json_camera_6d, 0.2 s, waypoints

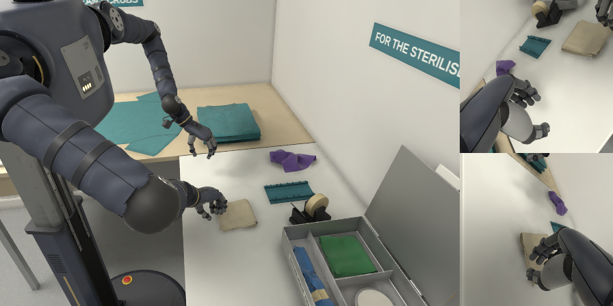R -60 196 984, 26 80 54, 49 -59 64, 13, tips 15 32 124, 21 60 126, 4 61 125, -13 62 122, -28 64 109. L -108 5 1176, 2 83 55, -98 -11 19, 41, tips 16 -19 124, 21 -75 125, 3 -75 125, -13 -76 121, -27 -78 109. Base. Camera 1611, -1 -83 -56
{"right": {"position": [-0.060, 0.196, 0.984], "rotation": [-0.834, -0.100, 0.542, 0.488, -0.591, 0.642], "gripper": 0.013, "thumb": [0.015, 0.032, 0.124], "index": [0.021, 0.060, 0.126], "middle": [0.004, 0.061, 0.125], "ring": [-0.013, 0.062, 0.122], "little": [-0.028, 0.064, 0.109]}, "left": {"position": [-0.108, 0.005, 1.176], "rotation": [-0.217, 0.544, -0.810, -0.976, -0.107, 0.190], "gripper": 0.041, "thumb": [0.016, -0.019, 0.124], "index": [0.021, -0.075, 0.125], "middle": [0.003, -0.075, 0.125], "ring": [-0.013, -0.076, 0.121], "little": [-0.027, -0.078, 0.109]}, "base": [0.000, 0.000, 0.000]}

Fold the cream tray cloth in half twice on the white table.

{"right": {"position": [-0.064, 0.194, 0.986], "rotation": [-0.799, -0.162, 0.579, 0.559, -0.556, 0.616], "gripper": 0.013, "thumb": [0.015, 0.032, 0.124], "index": [0.021, 0.060, 0.126], "middle": [0.004, 0.061, 0.126], "ring": [-0.013, 0.062, 0.122], "little": [-0.028, 0.064, 0.109]}, "left": {"position": [-0.108, 0.005, 1.176], "rotation": [-0.217, 0.544, -0.810, -0.976, -0.107, 0.190], "gripper": 0.041, "thumb": [0.016, -0.018, 0.125], "index": [0.021, -0.075, 0.126], "middle": [0.003, -0.075, 0.125], "ring": [-0.013, -0.076, 0.121], "little": [-0.027, -0.078, 0.109]}, "base": [0.000, 0.000, 0.000]}
